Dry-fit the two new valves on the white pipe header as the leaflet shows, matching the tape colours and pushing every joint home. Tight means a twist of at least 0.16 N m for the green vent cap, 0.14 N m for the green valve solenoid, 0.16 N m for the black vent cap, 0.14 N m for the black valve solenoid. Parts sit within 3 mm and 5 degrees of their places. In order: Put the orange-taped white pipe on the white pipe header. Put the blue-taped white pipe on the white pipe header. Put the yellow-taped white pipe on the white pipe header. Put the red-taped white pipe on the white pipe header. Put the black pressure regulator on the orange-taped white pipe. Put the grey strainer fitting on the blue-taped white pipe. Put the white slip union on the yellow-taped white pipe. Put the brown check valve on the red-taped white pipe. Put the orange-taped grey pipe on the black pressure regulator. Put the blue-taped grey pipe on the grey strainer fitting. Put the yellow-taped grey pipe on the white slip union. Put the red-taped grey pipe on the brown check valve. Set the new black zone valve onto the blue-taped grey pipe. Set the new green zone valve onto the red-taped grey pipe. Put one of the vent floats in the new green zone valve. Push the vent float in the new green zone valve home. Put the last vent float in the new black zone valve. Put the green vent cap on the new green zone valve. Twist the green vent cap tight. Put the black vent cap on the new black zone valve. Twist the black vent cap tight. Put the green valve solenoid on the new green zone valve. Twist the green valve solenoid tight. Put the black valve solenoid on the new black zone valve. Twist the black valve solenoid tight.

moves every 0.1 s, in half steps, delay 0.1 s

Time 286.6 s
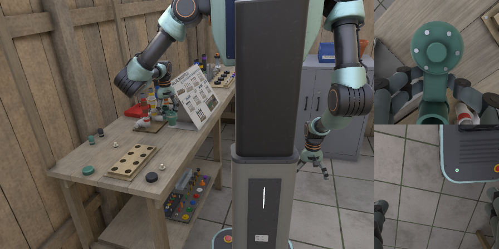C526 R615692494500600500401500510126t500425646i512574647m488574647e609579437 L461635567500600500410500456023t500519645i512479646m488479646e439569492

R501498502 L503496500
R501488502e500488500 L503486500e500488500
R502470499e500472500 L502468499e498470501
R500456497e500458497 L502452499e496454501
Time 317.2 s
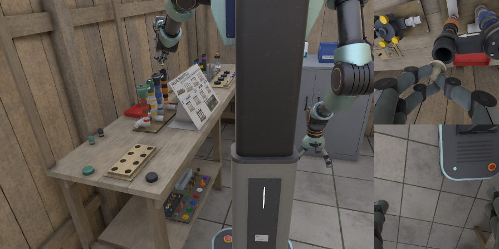C526 R615676494500600500401500510126t500425646i512574647m488574647e609563437 L449586654483591537439519423000t500507645i512487647m488498644e470543554

hold
L502496496
hold
hold
L499508496504500492500
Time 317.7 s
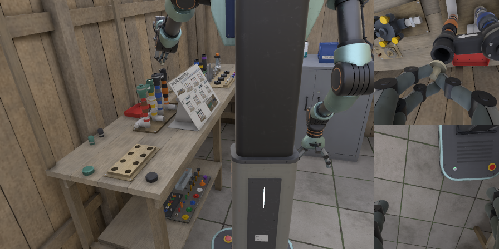C526 R615676494500600500401500510126t500425646i512574647m488574647e609563437 L449585653483591537439519423000t500507645i512487647m488498644e470544554

L498518491506500485500
L496518491506500488500
L498512494
L500508497
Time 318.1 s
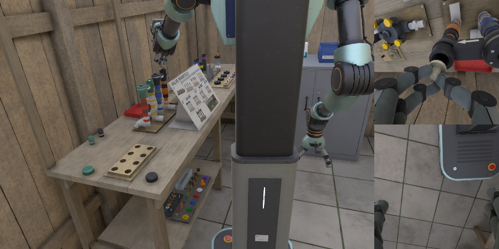C526 R615676494500600500401500510126t500425646i512574647m488574647e609563437 L448589653489591539441526424000t500507645i512487647m488498644e467545551

L504510499t500491496i500517492
L504510499
L503512498
L499516496
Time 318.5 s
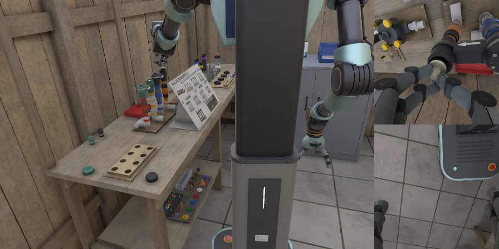C526 R615676494500600500401500510126t500425646i512574647m488574647e609563437 L448591653489591540441526424000t500507645i512487647m488498644e468546551

L499516496
L500510497
hold
hold
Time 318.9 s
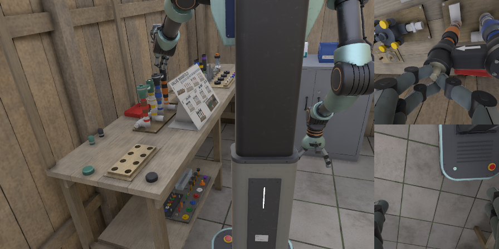C526 R615676494500600500401500510126t500425646i512574647m488574647e609563437 L448595652489591540441526424000t500508645i512487647m488498644e468546551

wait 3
L500496497
hold
L502496496
hold
